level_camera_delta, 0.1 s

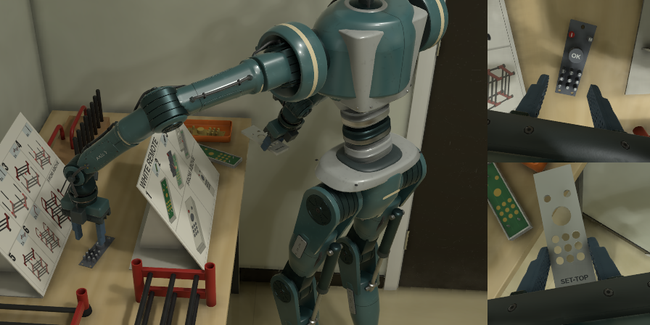R 88 1203 1850, -33 86 39, 76 0 65, 51. L -387 1210 1424, 0 100 0, 94 0 -33, 54. Base. Camera 1272, 0 57 82, 100 0 0

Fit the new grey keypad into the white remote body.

R500500500500500500491 L501513499500500500494
